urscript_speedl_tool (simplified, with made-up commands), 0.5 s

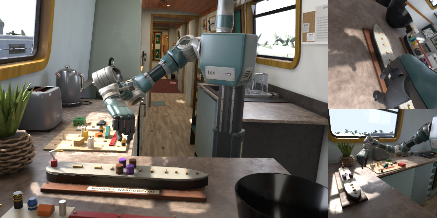R -122 316 950, -2 100 -8, 67 -5 -74, 17, tips 15 24 124, 15 69 125, 7 44 73, -10 41 62, -22 40 57. Base. Camera 419, 1 21 98, 100 -4 0

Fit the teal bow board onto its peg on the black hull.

speedl(in_tool([0.116, -0.258, -0.012, -0.09, -0.13, -0.71]), a=5)
rq_move(210)
set_thumb([0.000, 0.000, 0.000])
set_index([0.000, 0.000, 0.000])
set_middle([-0.002, 0.000, 0.000])
set_ring([0.000, 0.000, 0.006])
set_little([0.001, -0.002, 0.001])
set_base([0.000, 0.000, 0.000])
